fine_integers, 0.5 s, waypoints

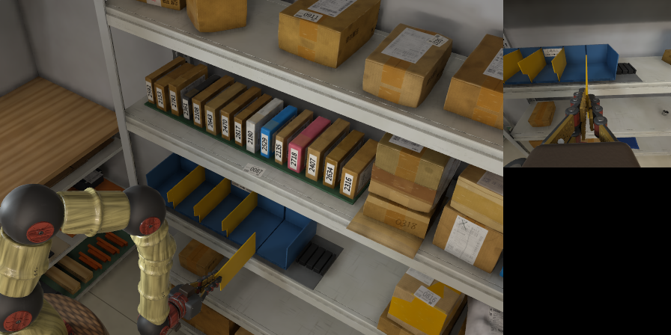R 551 -106 100, 94 1 -35, 2 -100 0, 2. Base. Camera -233 -797 1483, 61 43 -67, 58 -81 0
55079,-10601,9989,-25733,-221,-17907,218,0,0,0

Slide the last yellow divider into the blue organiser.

56133,-10473,9349,-25718,-219,-17926,0,-14,0,3
